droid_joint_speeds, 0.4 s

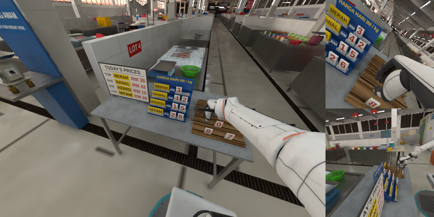R joints -9 -13 129 -21 21 15, 572 84 123, 16 2 -99, 99 2 16, 19, tips 21 46 176, 34 87 178, 9 87 178, -14 57 94, -30 56 84. Torso joints 351. Base. Head 20 42. Camera 19 185 637, 70 26 -67, 34 -94 0

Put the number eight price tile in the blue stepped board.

[0.23, -0.05, 0.17, 0.50, -0.03, -0.62, 0.86, 0.000, 0.000, 0.000, 0.000, 0.000, 0.000, 0.000, 0.000, 0.000, 0.000, 0.000, 0.000, 0.000, 0.000, 0.000, 0.000, 0.000, 0.000, 0.000, 0.00, 0.00]
